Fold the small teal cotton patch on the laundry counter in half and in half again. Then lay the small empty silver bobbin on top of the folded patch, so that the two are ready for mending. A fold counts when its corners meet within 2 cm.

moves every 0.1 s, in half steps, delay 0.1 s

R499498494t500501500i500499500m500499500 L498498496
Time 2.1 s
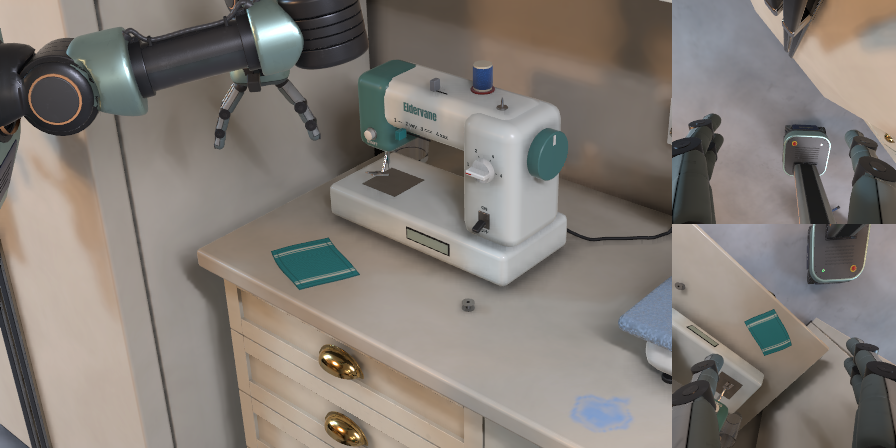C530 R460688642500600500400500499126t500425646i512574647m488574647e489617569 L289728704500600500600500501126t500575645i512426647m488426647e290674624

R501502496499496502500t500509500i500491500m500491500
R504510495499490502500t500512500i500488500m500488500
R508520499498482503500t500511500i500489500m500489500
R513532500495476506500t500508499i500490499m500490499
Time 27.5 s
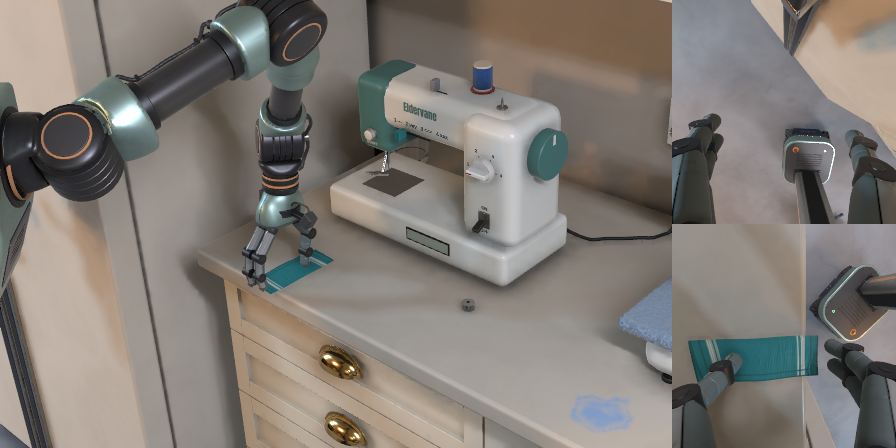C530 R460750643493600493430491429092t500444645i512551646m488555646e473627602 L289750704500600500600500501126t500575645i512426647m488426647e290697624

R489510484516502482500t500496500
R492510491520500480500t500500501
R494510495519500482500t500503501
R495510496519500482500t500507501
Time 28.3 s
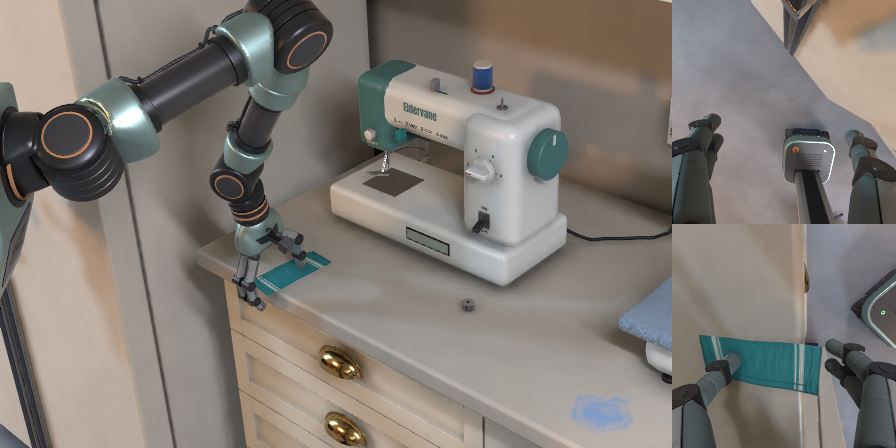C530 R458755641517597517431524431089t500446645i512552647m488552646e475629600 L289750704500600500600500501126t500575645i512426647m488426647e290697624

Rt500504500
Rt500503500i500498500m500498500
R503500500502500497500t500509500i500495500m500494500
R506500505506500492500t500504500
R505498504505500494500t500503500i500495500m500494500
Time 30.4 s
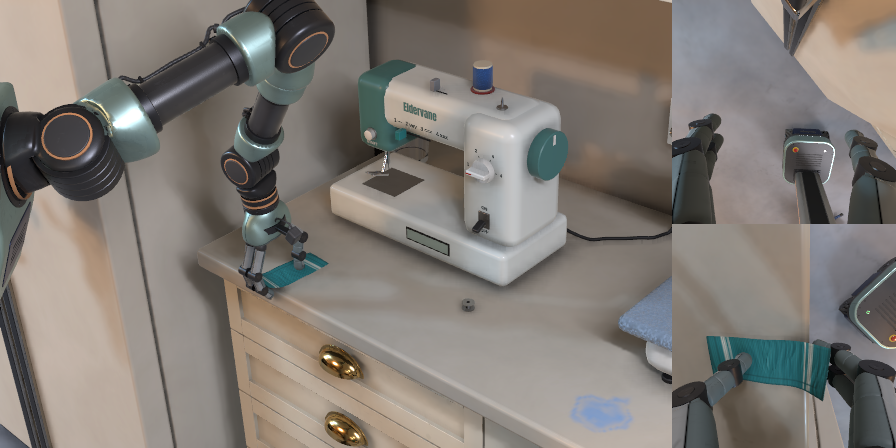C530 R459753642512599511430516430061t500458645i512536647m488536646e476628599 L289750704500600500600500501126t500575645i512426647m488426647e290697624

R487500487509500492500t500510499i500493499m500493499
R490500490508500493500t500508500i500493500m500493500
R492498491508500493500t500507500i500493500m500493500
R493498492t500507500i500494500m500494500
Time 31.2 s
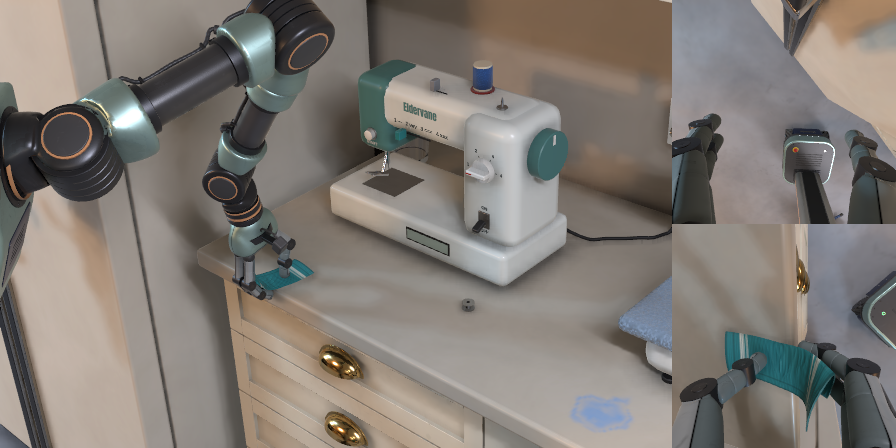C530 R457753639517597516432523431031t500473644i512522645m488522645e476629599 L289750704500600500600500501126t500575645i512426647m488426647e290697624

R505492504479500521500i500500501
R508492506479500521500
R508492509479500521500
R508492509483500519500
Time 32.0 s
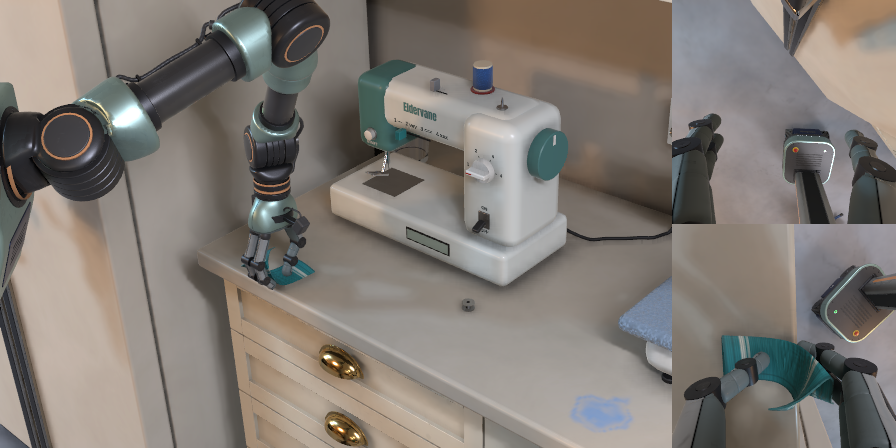C530 R458751641495600495430493429028t500476644i512521646m488522646e474627600 L289750704500600500600500501126t500575645i512426647m488426647e290697624

Rt500498501
hold
hold
hold
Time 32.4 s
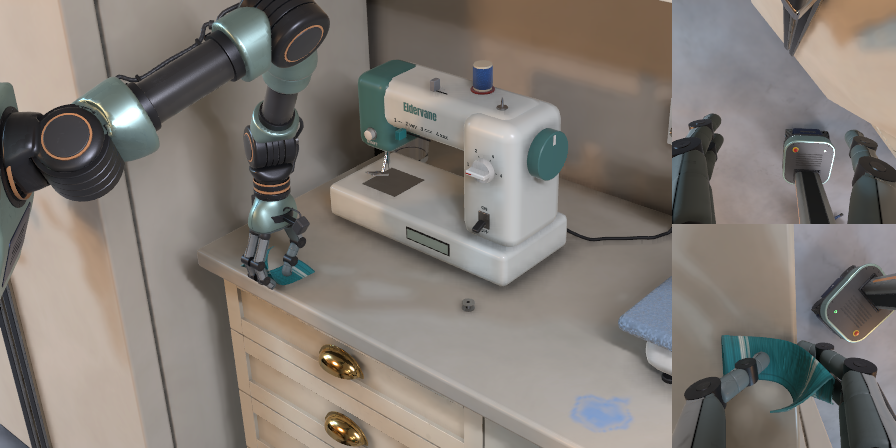C530 R458751641495600495430493429028t500476645i512521646m488522646e474627600 L289750704500600500600500501126t500575645i512426647m488426647e290697624

hold
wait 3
R504498501490500510500t500501500i500498500m500497500
R508496506481500518500t500504499i500495499m500495499
R510498510484500518500t500507498i500494498m500493498
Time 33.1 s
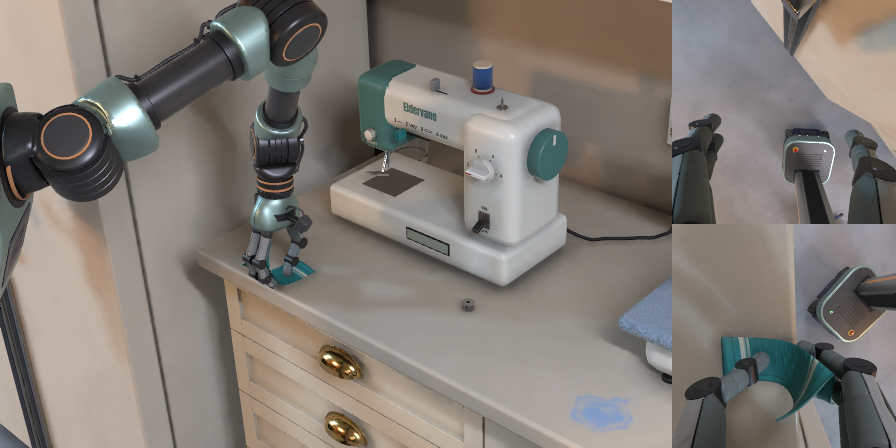C530 R459751641491599490430486430026t500477645i512520646m488521646e473627602 L289750704500600500600500501126t500575645i512426647m488426647e290696624

R507500510490500513500t500506499i500494499m500494499
R508500509i500495499m500495499
R508498509498500503500t500503500m500496500
R506500505t500502500i500496500m500496500
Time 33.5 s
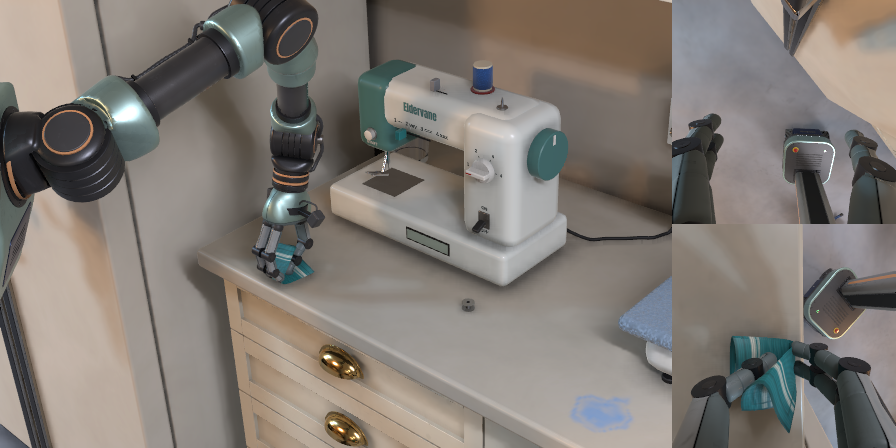C530 R461751644483597483432476431013t500484643i512514645m488514645e470628607 L289750704500600500600500501126t500575645i512426647m488426647e290697624

R504500505499500502500t500502500m500496500
Rt500502500i500497500
Rt500502500i500496499m500496499
hold
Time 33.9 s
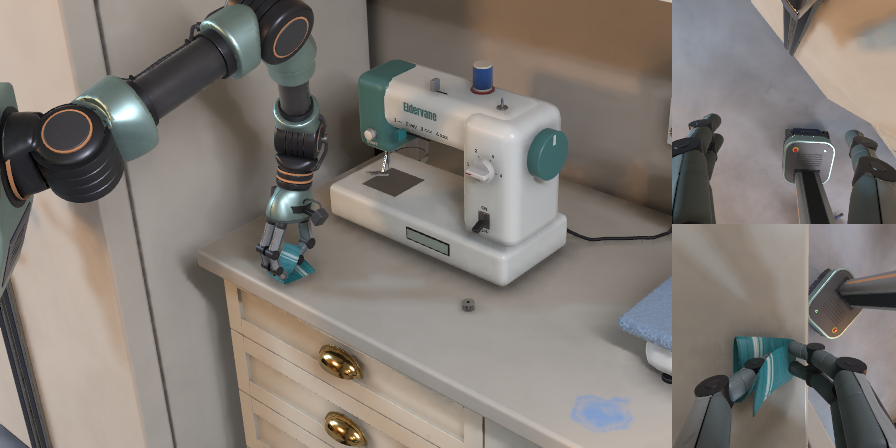C530 R462751645482597482432475431008t500487643i512512645m488511645e469629609 L289750704500600500600500501126t500575645i512426647m488426647e290697624

Rt500502500
Ri500497500m500496499
Rt500503500
Ri500496500
R500500497t500503499i500496499
R503498500508500493500t500498500i500502500m500501500
R506494502514500485500t500486502i500515502m500514502
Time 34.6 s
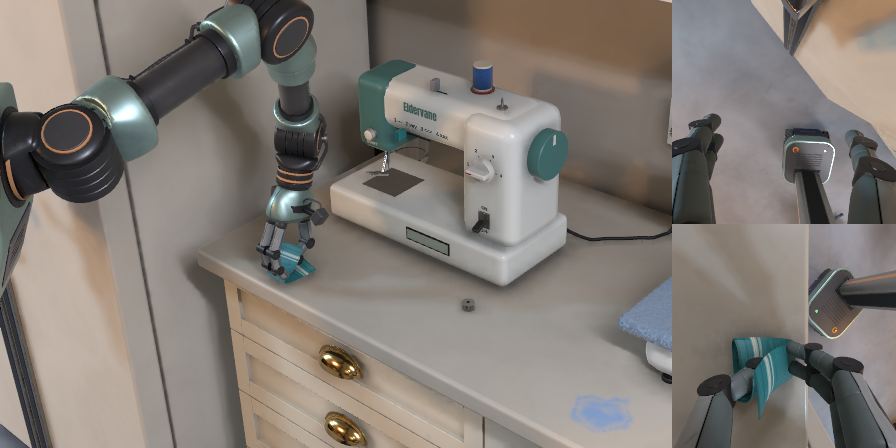C530 R462751645483597483432476431006t500487643i512510645m488511645e469629609 L289750704500600500600500501126t500575645i512426647m488426647e290697624

R508494503519500482500t500476502i500526502m500525501
R506494505520500480500t500477502i500525501m500525501
R505492506519500482500t500480500
R507494508518500483500
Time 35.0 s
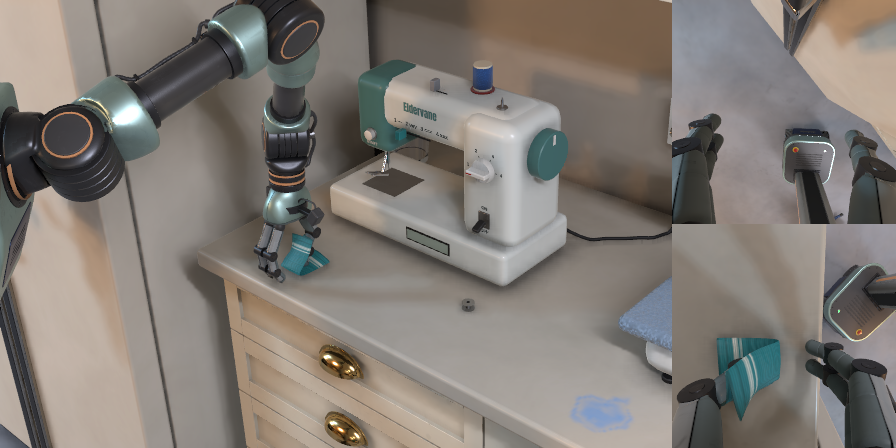C530 R464750647496600496430495429052t500465646i512534647m488534647e472627603 L289750704500600500600500501126t500575645i512426647m488426647e290697624

R508496509514500485500t500497500
R507496508511500489500
R508496506t500503500
R505496504
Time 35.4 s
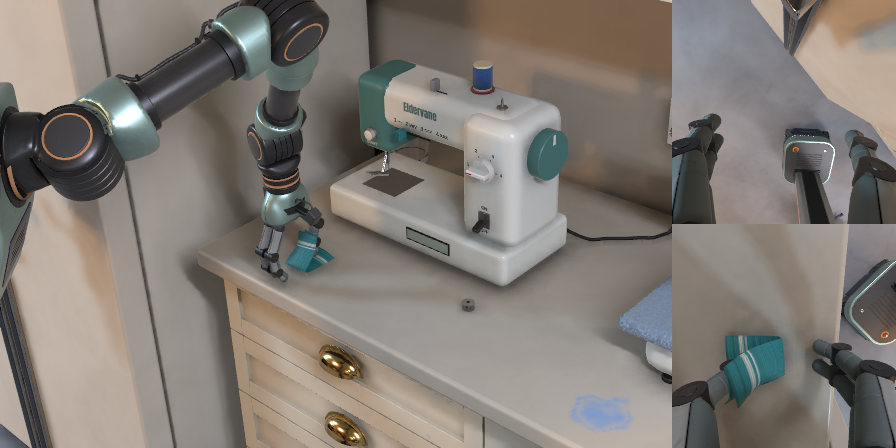C530 R466750649505600506430508429062t500459646i512538647m488538647e474627601 L289750704500600500600500501126t500575645i512426647m488426647e290697624

R505496504499500502500
R503498502
R504496501494500505500
R504494501488500509500
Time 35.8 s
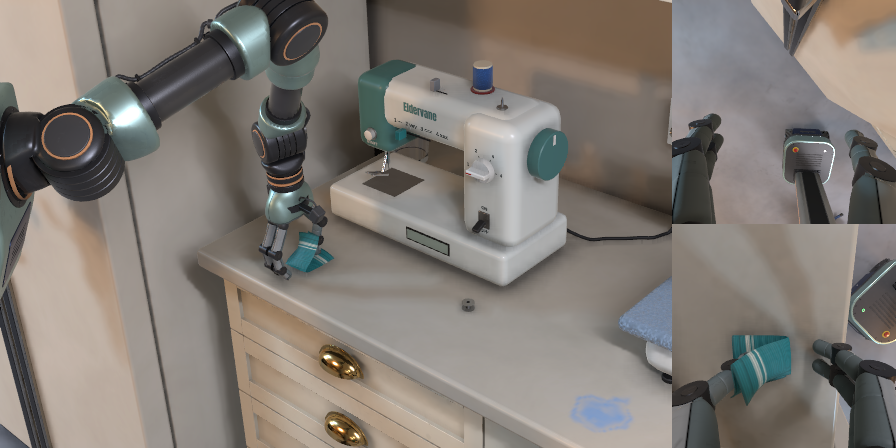C530 R467750651504600505430506429061t500460645i512538647m488538647e474627601 L289750704500600500600500501126t500575645i512426647m488426647e290697624

R505490504487500513500
R505486504487500513500
R509484505486500512500
R511482509489500511500
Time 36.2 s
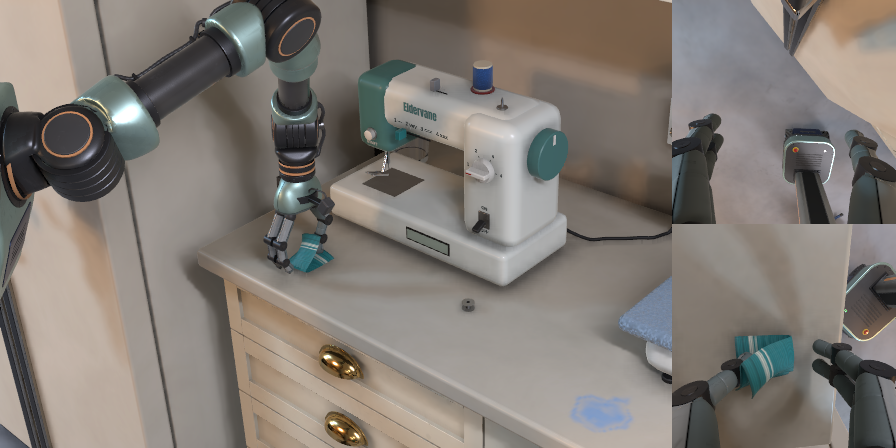C530 R469748652495600495430493429061t500460645i512538647m488538647e471627605 L289750704500600500600500501126t500575645i512426647m488426647e290697624

R510482513
R510484513
R508490509
hold
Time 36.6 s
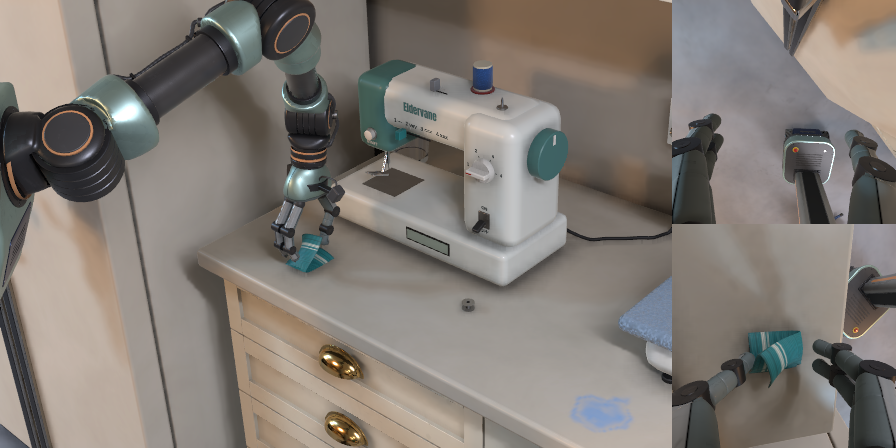C530 R472745655491599491430487430061t500460645i512538647m488538647e469627607 L289750704500600500600500501126t500575645i512426647m488426647e290697624

hold
R498496496
R500496497501500498500
R512500514508500493500
R530506533514500485500
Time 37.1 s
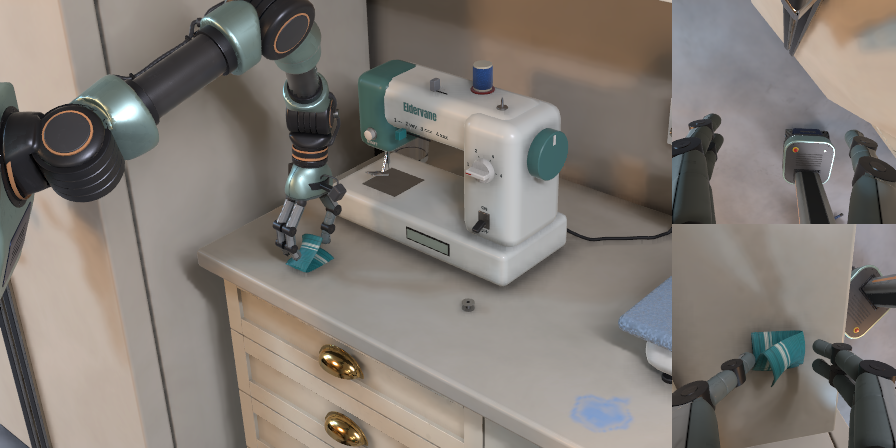C530 R472745655492599491430488430061t500460645i512538647m488538647e469627607 L289750704500600500600500501126t500575645i512426647m488426647e290697624

R530512533515500484500
R518516519513500487500
R508514506510500490500
R500510497509500492500
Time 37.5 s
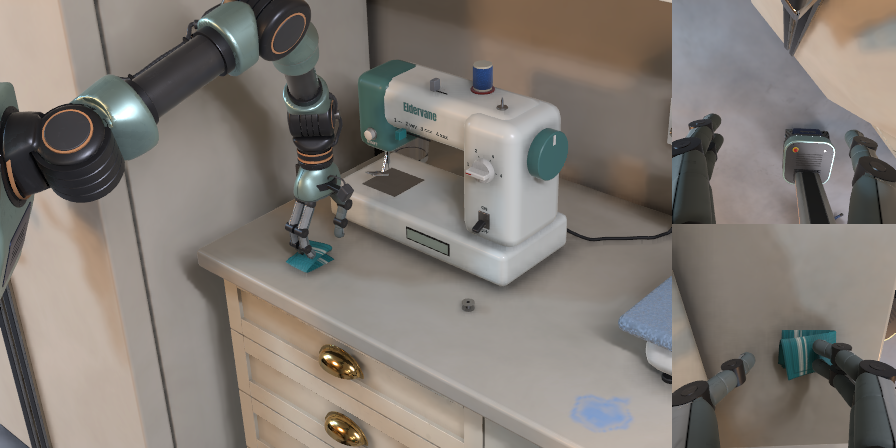C530 R478748662501600501429502429061t500460645i512538647m488538647e467628610 L289750704500600500600500501126t500575645i512426647m488426647e290697624

R498504496506500495500
hold
R501498498499500502500
R501488498495500504500m500499500
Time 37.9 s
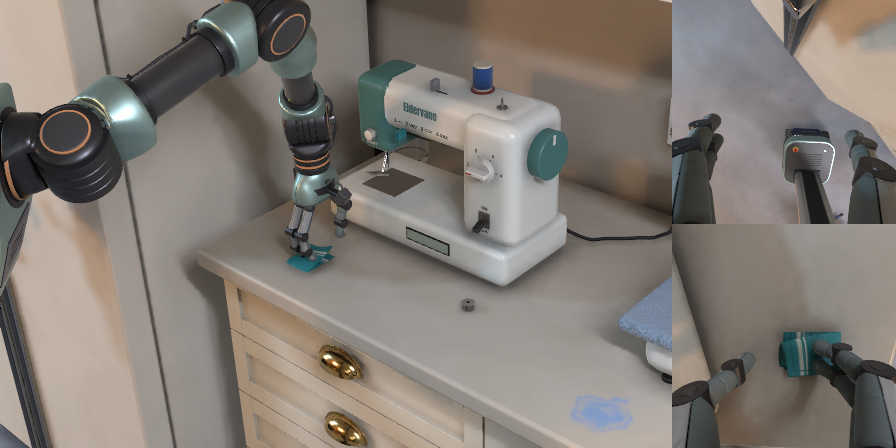C530 R478749662505600505430507429061t500460645i512538646m488539646e468628609 L289750703500600500600500501126t500575645i512426647m488426647e290697624

R500476500492500507500
R498462499491500508500
R497466498495500506500
hold
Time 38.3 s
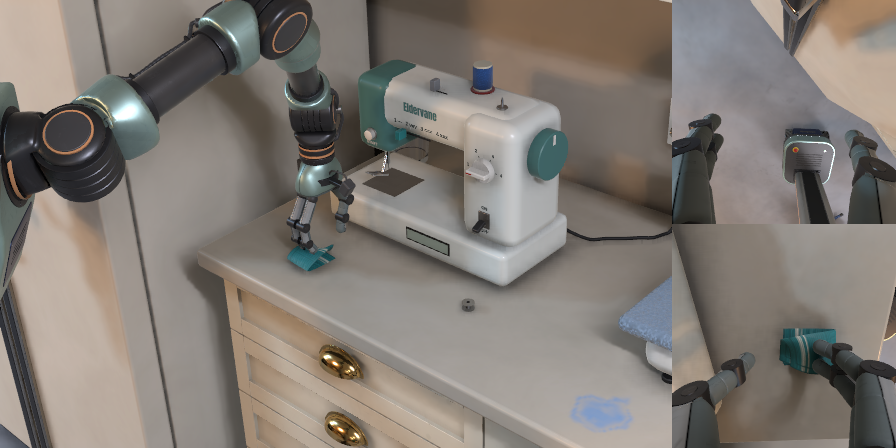C530 R478745662500600500430500429061t500460645i512538646m488538646e468627609 L289750704500600500600500501126t500575645i512426647m488426647e290697624

hold
hold
hold
hold
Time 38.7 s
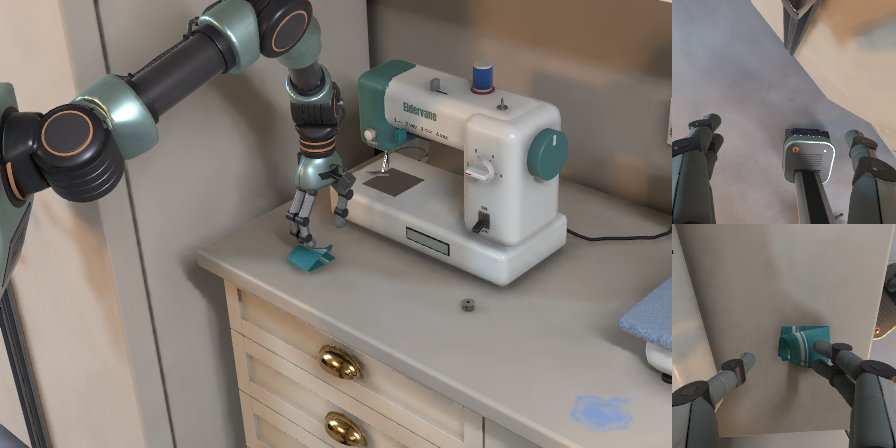C530 R478743662498600499430498429061t500460645i512538646m488538646e468626608 L289750704500600500600500501126t500575645i512426647m488426647e290697624

R492504491
R484514488
R486524489504500495500
R490528493507500490500
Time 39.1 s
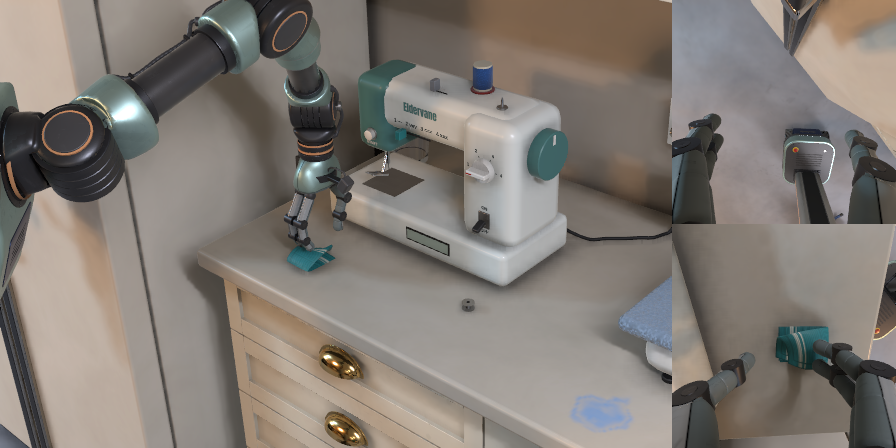C530 R477745661499600499430498429061t500460645i512538646m488538646e468627609 L289750704500600500600500501126t500575645i512426647m488426647e290697624

R495522494507500490500
R496514495508500493500
R496506495505500496500m500501500
R498502496
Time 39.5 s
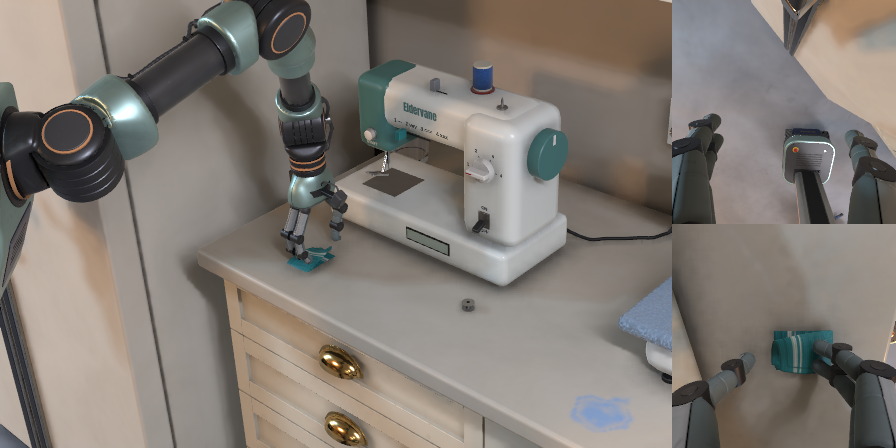C530 R476749661505600504430506429060t500460645i512538646m488538646e468628609 L289750704500600500600500501126t500575645i512426647m488426647e290697624

R500494497499500502500m500502501
R501480498494500505500i500502500
R500468500492500507500m500502501
R498460499492500507500i500501500
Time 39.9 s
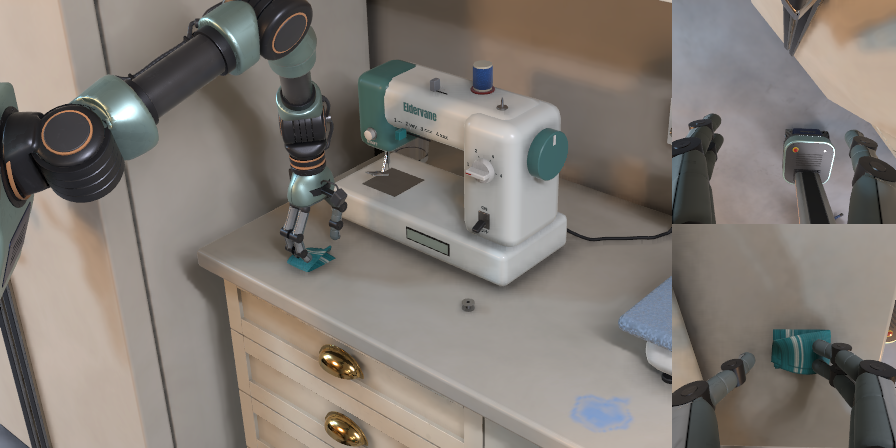C530 R476748661503600502430504429061t500460645i512538646m488539647e468627609 L289750704500600500600500501126t500575645i512426647m488426647e290697624

R498472496495500506500
Rm500499500
hold
hold
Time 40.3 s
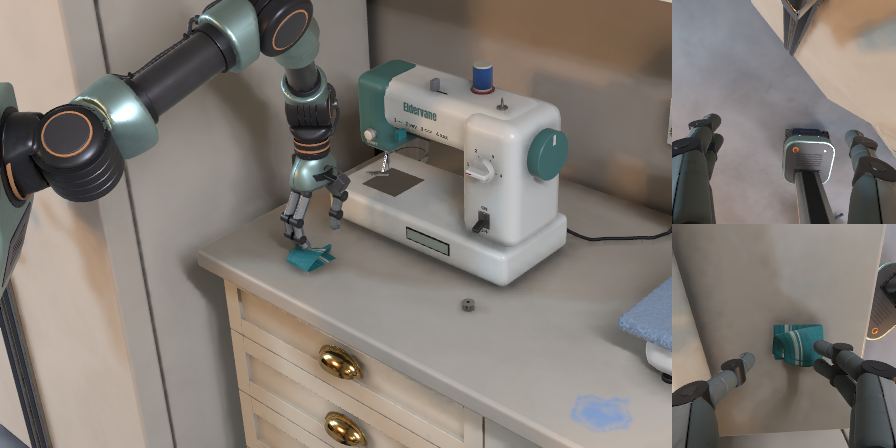C530 R476743661499600499430498429062t500460645i512539646m488539647e469626607 L289750704500600500600500501126t500575645i512426647m488426647e290697624

hold
hold
R490510487504500495500
R483526482507500490500
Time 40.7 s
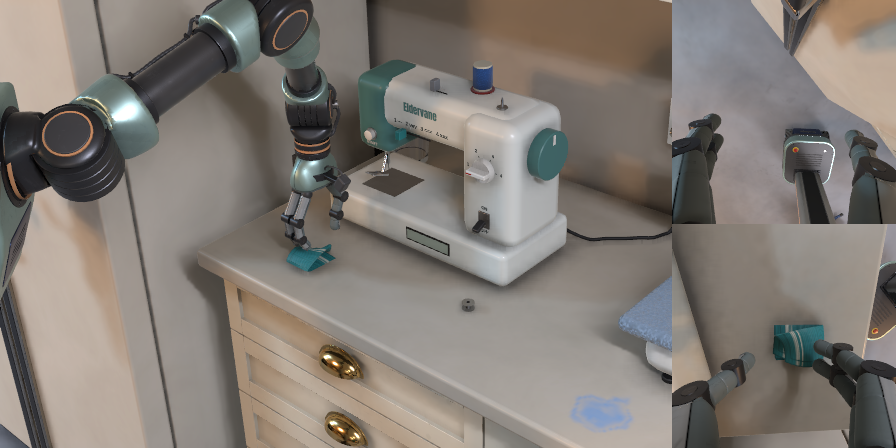C530 R476743661499600499430498429062t500460645i512539646m488539647e468626607 L289750704500600500600500501126t500575645i512426647m488426647e290697624

R487526487509500492500
R494518495506500495500
R498514499505500496500
R500510500502500497500
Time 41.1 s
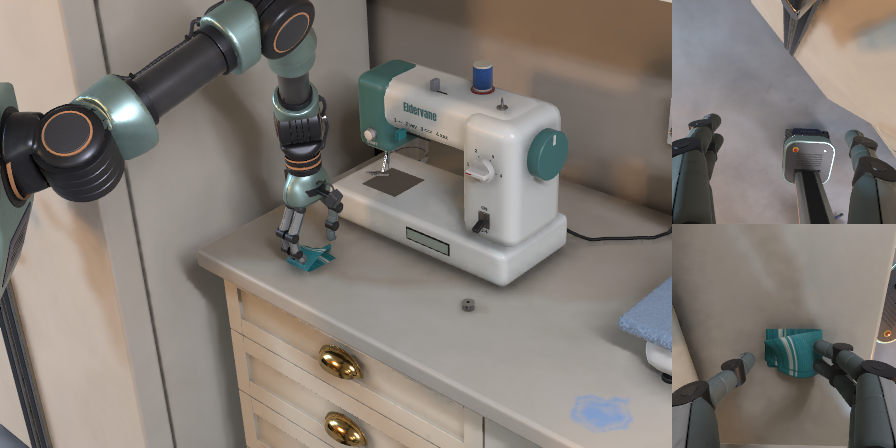C530 R474748659504600504430505429061t500460645i512539646m488539647e469627608 L289750704500600500600500501126t500575645i512426647m488426647e290697624

R501504498502500497500
R500502497
Rm500499500
Ri500499500
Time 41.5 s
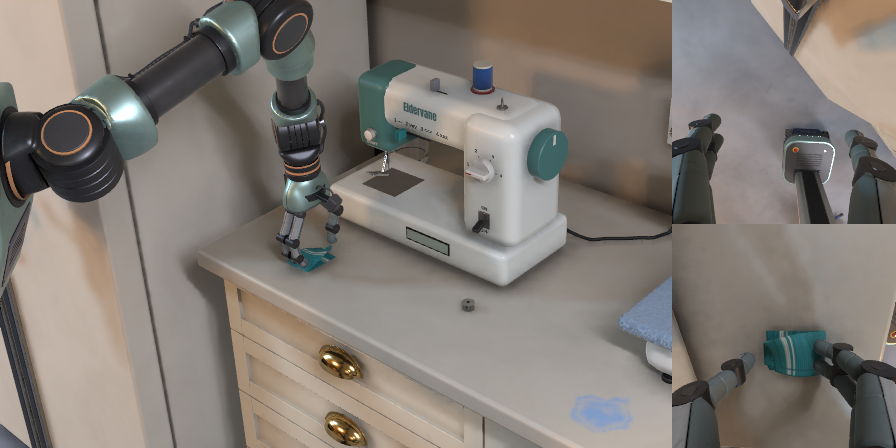C530 R474750659506600506430508429062t500460645i512539646m488539647e469627608 L289750704500600500600500501126t500575645i512426647m488426647e290697624

hold
hold
R500498497
R500494497500502500500
R500486497496502502500
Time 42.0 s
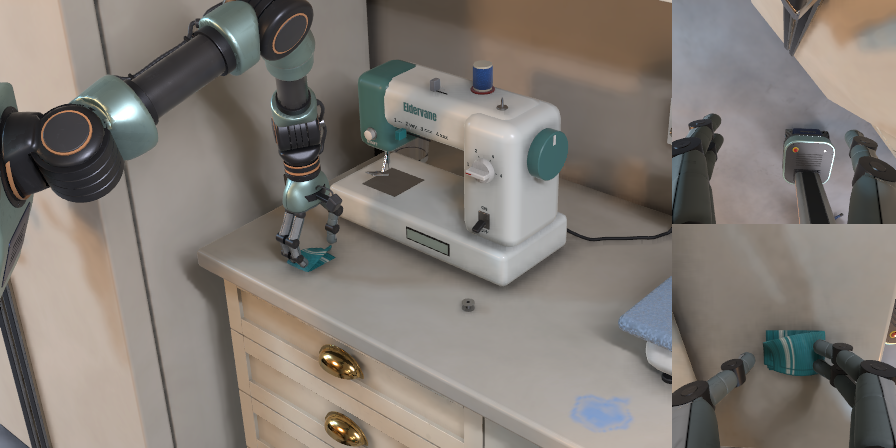C530 R474750659505600505430508429061t500460645i512539646m488539646e469627608 L289750704500600500600500501126t500575645i512426647m488426647e290697624

R498478496494500505500
R494466495494500508500
R493460492494500508500
R495474494495500506500
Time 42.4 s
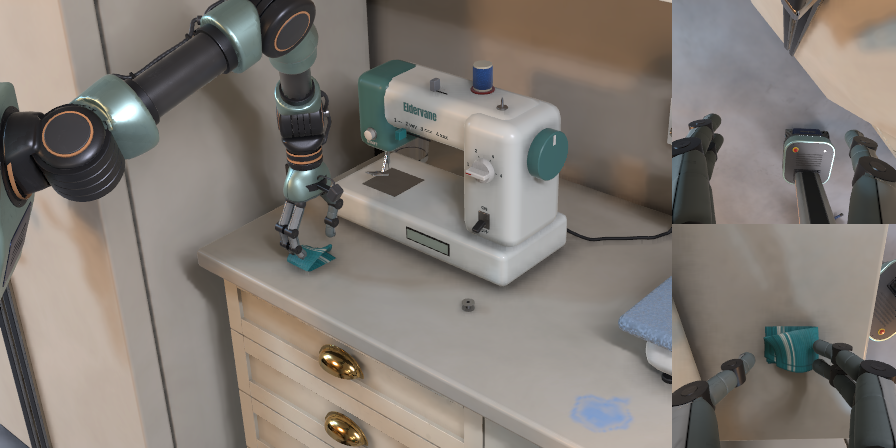C530 R474745659501600501429501429061t500460645i512538646m488538647e469626607 L289750704500600500600500501126t500575645i512426647m488426647e290697624

R496490495
hold
hold
hold
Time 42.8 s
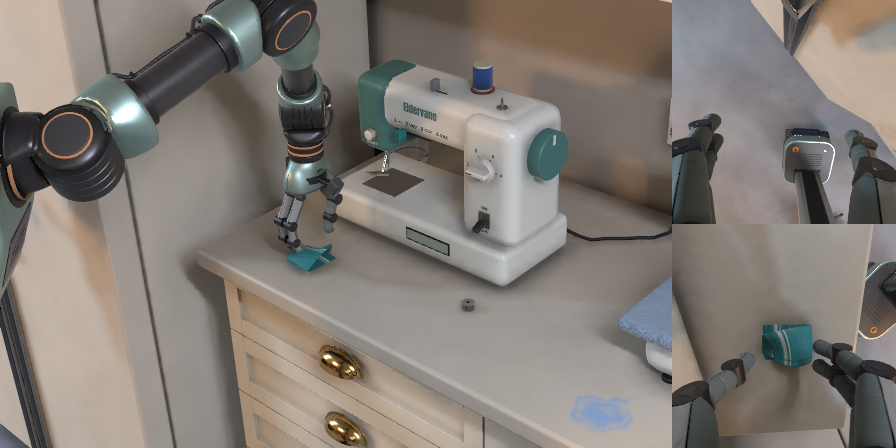C530 R473743658499600499429498429061t500460645i512538646m488538647e470625605 L289750704500600500600500501126t500575645i512426647m488426647e290697624

hold
R498492496 L498494496
R498482496e495486506 L498484496e500482503
R500468497e493470510 L498470496e500464503
R498456499e493458510 L497456498e499450504
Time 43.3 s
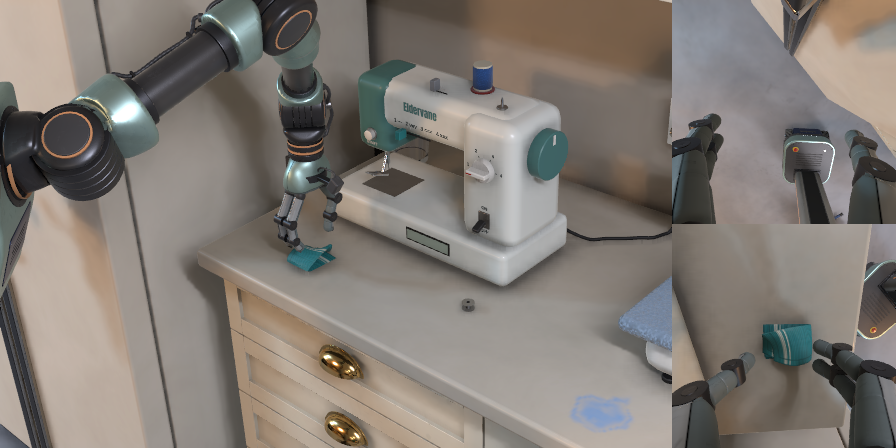C530 R473741658499600499429498429061t500460645i512538646m488538647e470624605 L289749704500600500600500501126t500575645i512426647m488426647e290696624

R498448496e495454504 L498450496e499450504
R496440495e498450499 L500442497e501448506
R496446495e496454502 L500448497e501450506
R498454496e494458508 L498454496e499452504
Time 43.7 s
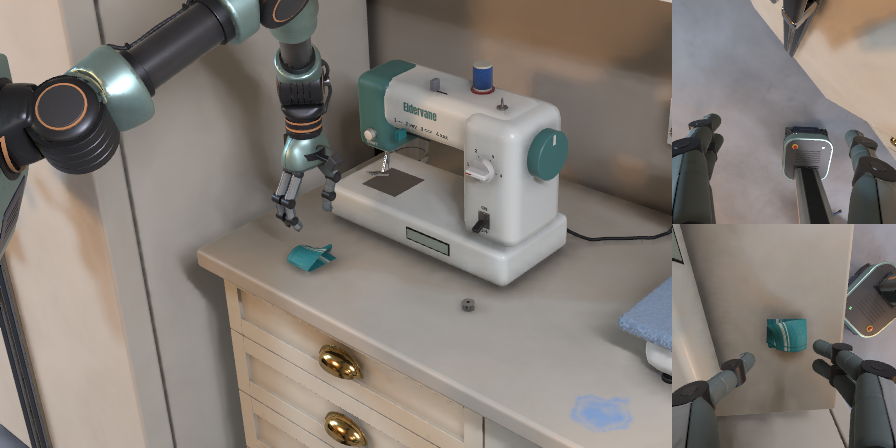C530 R473731658499600499429498429061t500460645i512538646m488538647e470613604 L289738704500600500600500501126t500575645i512426647m488426647e290686624

R498454499e494458508 L497456498e500452503
R498456499e495458506 L497458498e499454504
R498458496e495460506 L498458496e500454503
R498456496e495458506 L498456496e500452503
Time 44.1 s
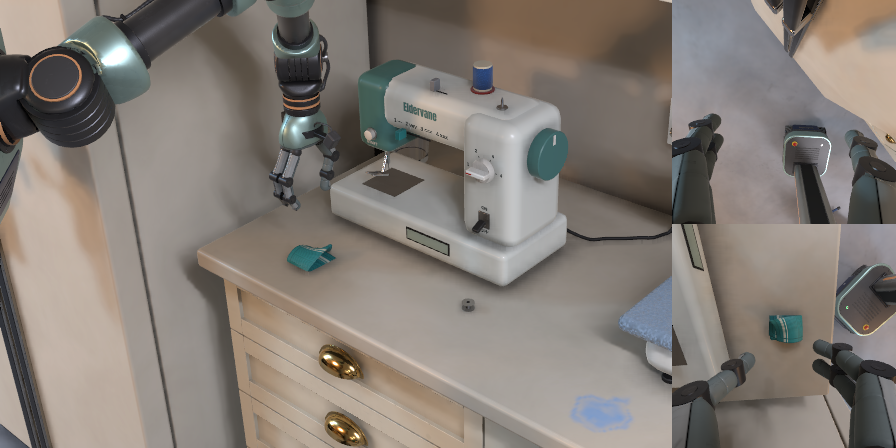C530 R473721659499600499429498429061t500460645i512538646m488538647e470604604 L289728704500600500600500501126t500575645i512426647m488426647e290676624

R498458496e493460510 L498460496e500452503
R498468496e491464515 L500470497e500454503
R498484496 L498486496
hold
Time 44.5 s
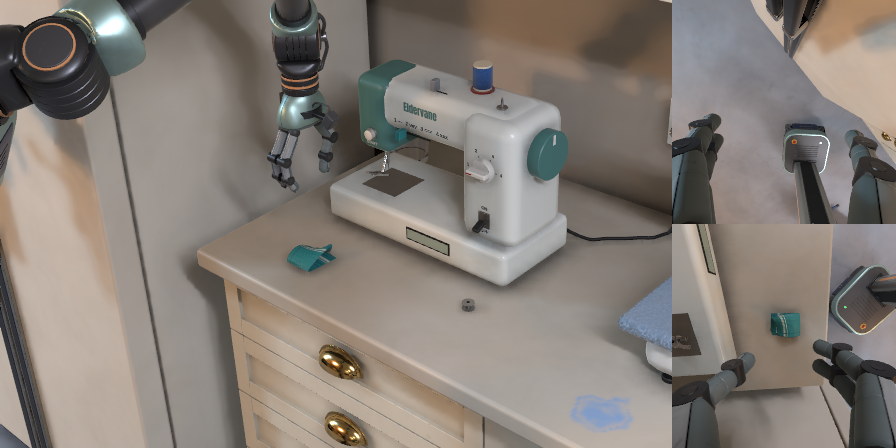C530 R473713658499600499429498429061t500460645i512538646m488538647e470595605 L289720704500600500600500501126t500575645i512426647m488426647e290667624

hold
L498496499
hold
hold
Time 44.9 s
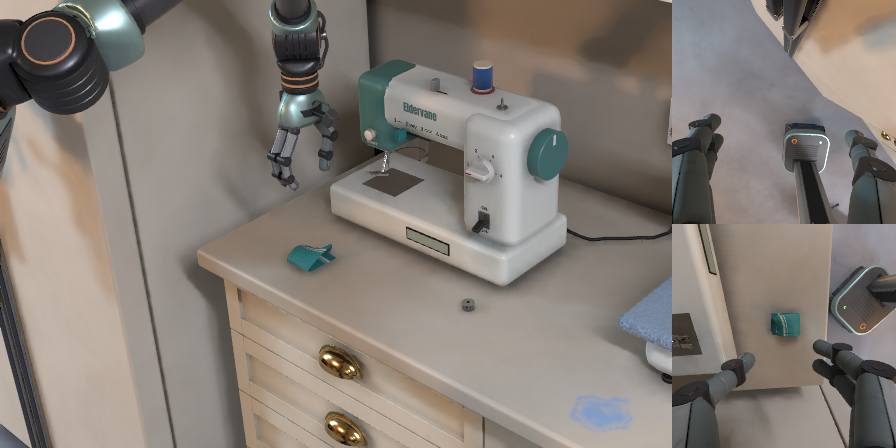C530 R473713659499600499429498429061t500460645i512538646m488538647e470595605 L289720704500600500600500501126t500575645i512426647m488426647e290667624

R499496494
R505496494
R515494491501502498500
R524492486501504498500
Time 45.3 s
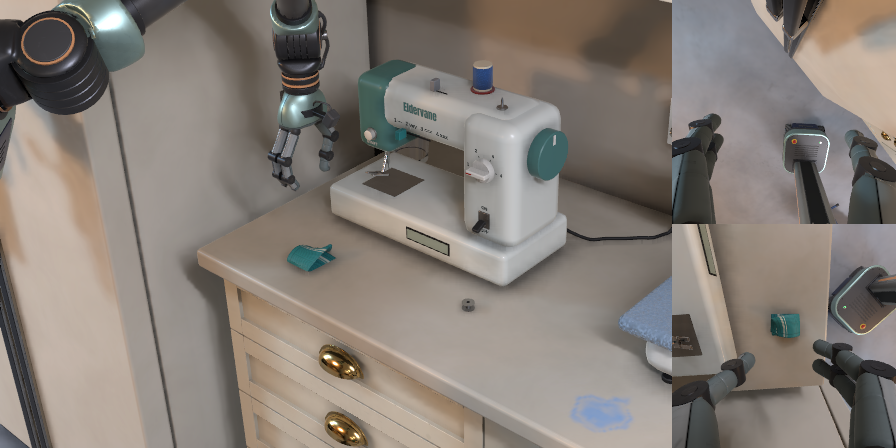C530 R474713658499600499429498429061t500460645i512538646m488538647e470595605 L289720704500600500600500501126t500575645i512426647m488426647e290667624

R531490479501506498500
R540492475501508498500
R543494470501510498500
R546498467501510498500
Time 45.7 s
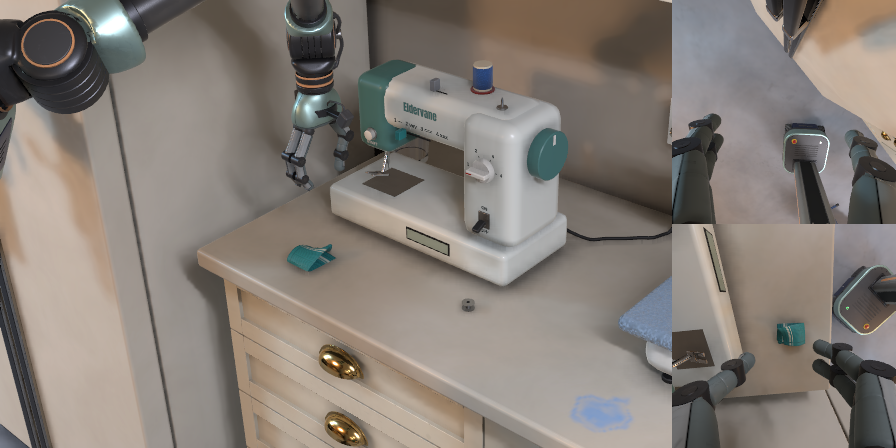C530 R481712655499600500426500432061t500460645i512538646m488538647e476597597 L289720704500600500600500501126t500575645i512426647m488426647e290667624

R548502464501512498500
R546508460501514498500
R544514456501514498500
R540518455500512500500
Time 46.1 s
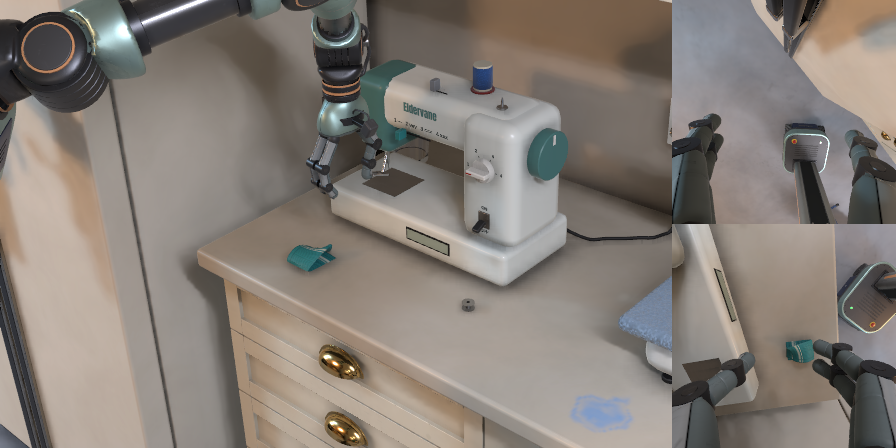C530 R492713648500600501420501439061t500460645i512538646m488538647e484605584 L289720704500600500600500501126t500575645i512426647m488426647e290667624

R534524456500514500500
R525530458500514497500
R519534459500514497500
R511534463500512500500e506566459
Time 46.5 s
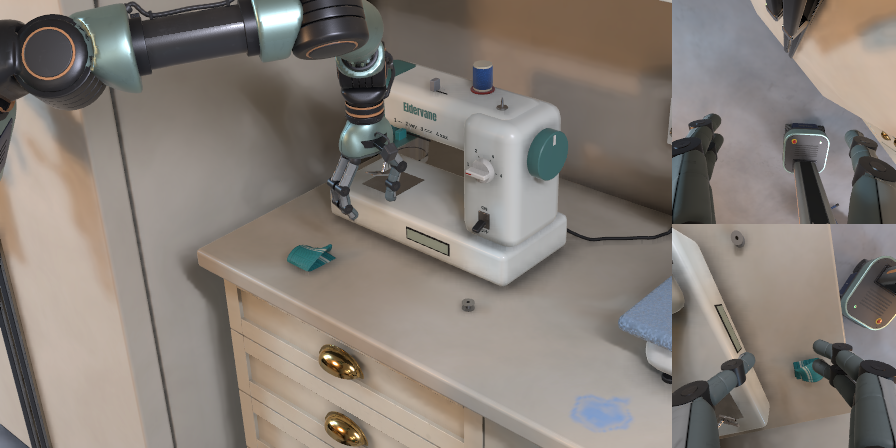C530 R500719639500600502415501448061t500460645i512538646m488538647e489618572 L289720704500600500600500501126t500575645i512426647m488426647e290667624

R503536467500512500500e501564466
R498536470498512499500e496562469
R494534475498510499500
R492530481500508500500
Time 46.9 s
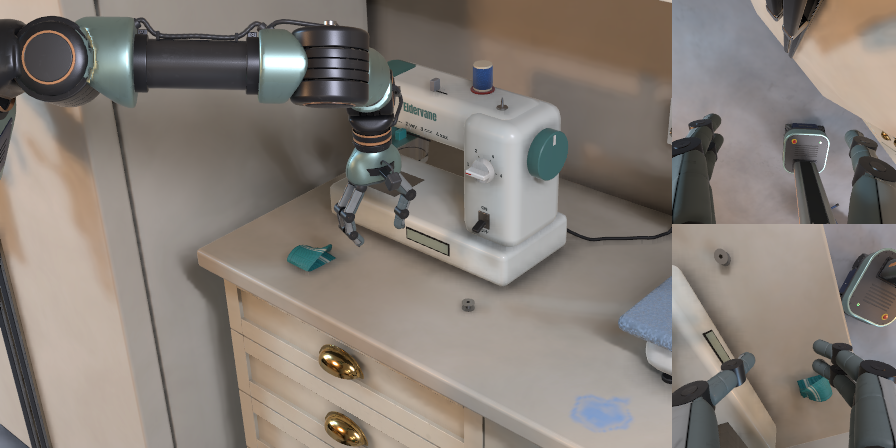C530 R501728633500600501410500456061t500460645i512538646m488538647e490632563 L289720704500600500600500501126t500575645i512426647m488426647e290666624

R491524485500508500500
R490518490
R492510491500504500500
R495504494
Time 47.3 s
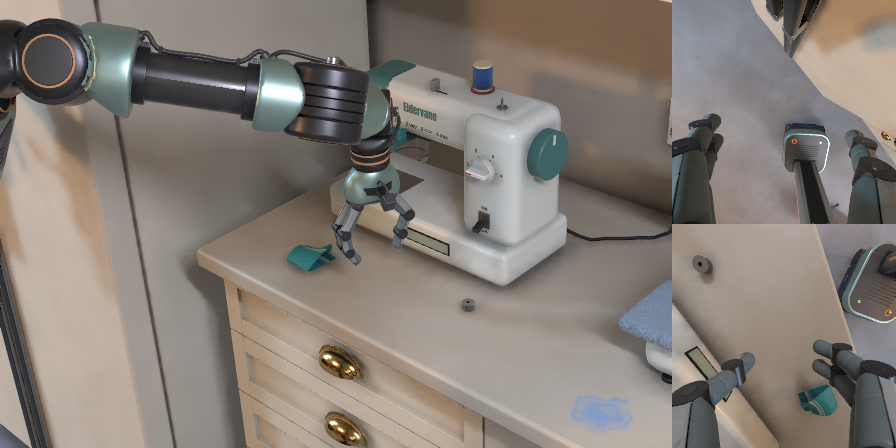C530 R500735631500600500408500461061t500460645i512538646m488538647e488641559 L289720704500600500600500501126t500575645i512426647m488426647e290667624

hold
hold
R501496496t500501500i500499500m500499500
R517498488t500509500i500491500m500491500
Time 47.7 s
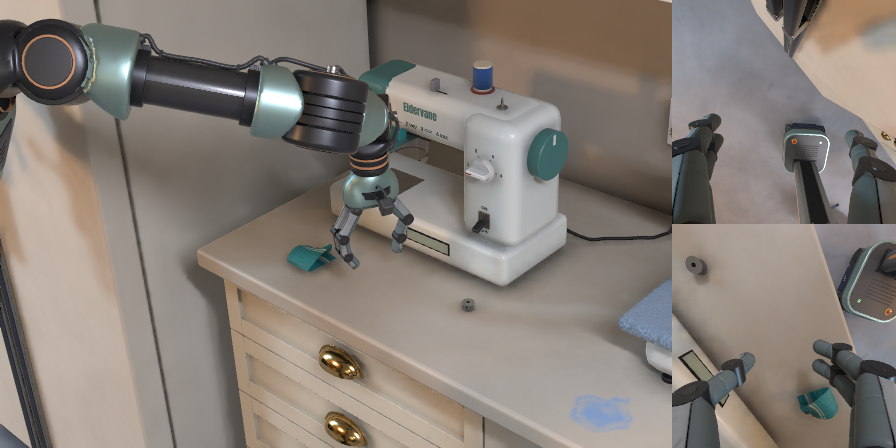C530 R500736630500600500407500462061t500460645i512538646m488538647e488642559 L289720704500600500600500501126t500575645i512426647m488426647e290667624

R538500477t500512500i500488500m500488500
R557504468t500502500i500498500m500498500
R568506464t500511497i500491498m500491498
R573510461t500502500i500499500m500499500
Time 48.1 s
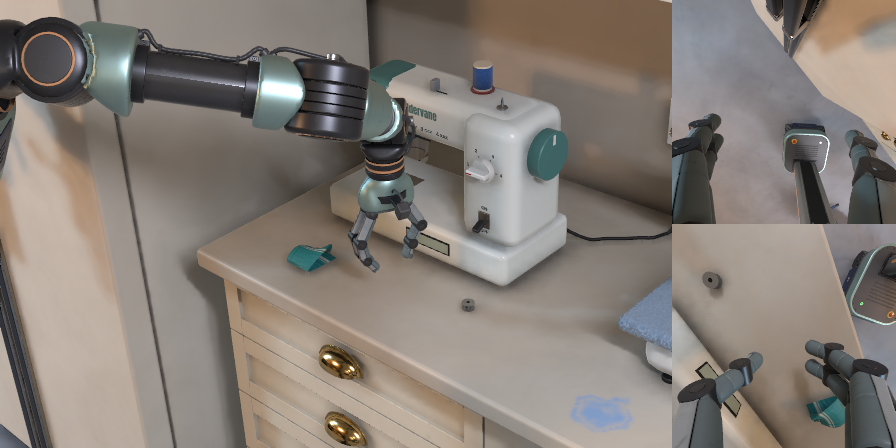C530 R508737627500600500407500462044t500469645i512530647m488530647e489639559 L289720704500600500600500501126t500575645i512426647m488426647e290667624

R572510462t500511498i500491499m500491499
R572512462t500500501i500499501m500499501
R569512463498500499500t500505499i500495499m500495499
R554512469t500497502i500501501m500501501
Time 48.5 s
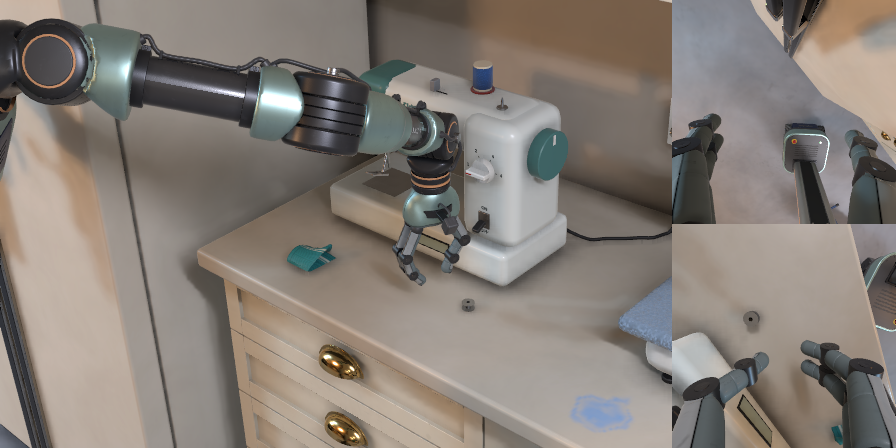C530 R525740619500600500407500462032t500476644i512525646m488525646e487644558 L289720704500600500600500501126t500575645i512426647m488426647e290667624

R537508478t500497501
R518504486t500497501
Rm500501500
hold
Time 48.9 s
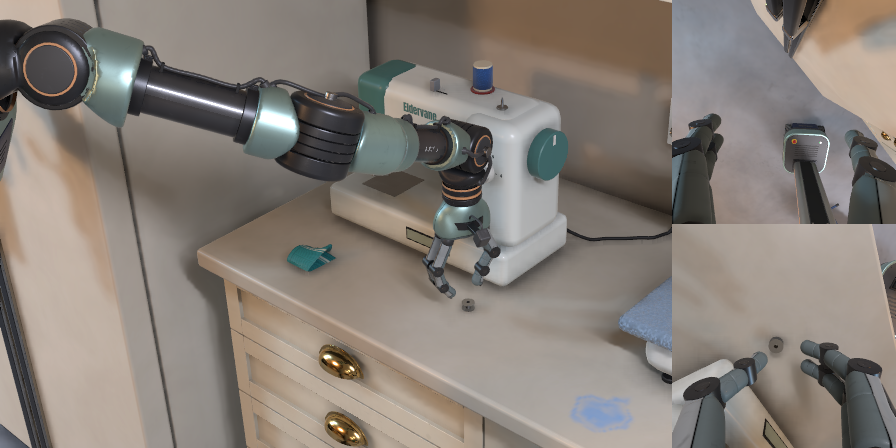C530 R534742615499600500407499462035t500473645i512526647m488526647e485651560 L289720704500600500600500501126t500575645i512426647m488426647e290667624

hold
R510512503
R518530509
R507536508
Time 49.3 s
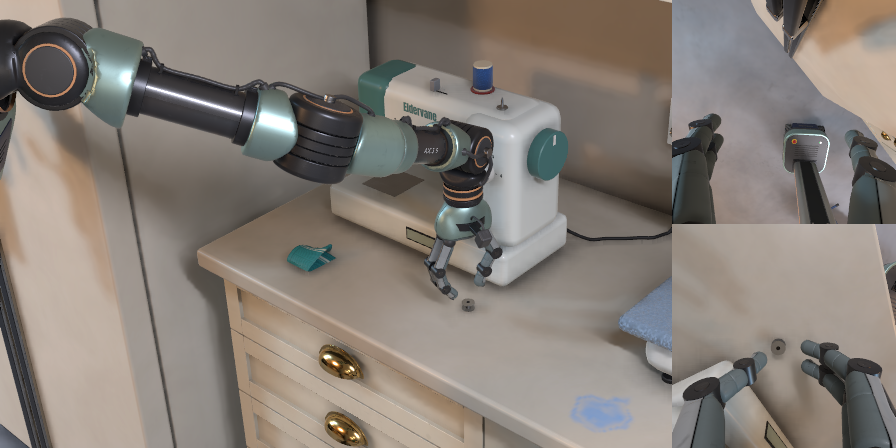C530 R535743615500600500408500462035t500473645i512526647m488526647e484654562 L289720704500600500600500501126t500575645i512426647m488426647e290667624

R499532502
R497520498
R495512496
hold
